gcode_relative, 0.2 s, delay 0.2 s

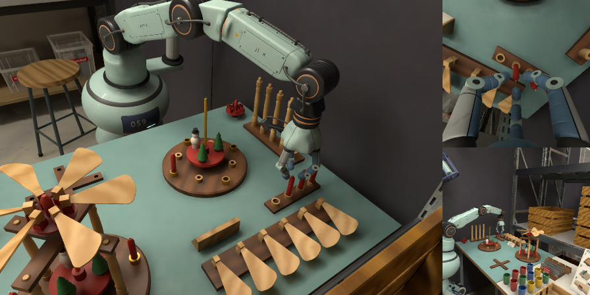R 636 188 904, 0 0 -100, -3 100 0, 26, tips 0 -21 147, 18 11 147, -18 10 147. Base. Camera 1016 -296 1432, -65 44 -62, 54 84 4

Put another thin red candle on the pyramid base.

G91 G1 X-0.1 Y0.1 Z-9.4
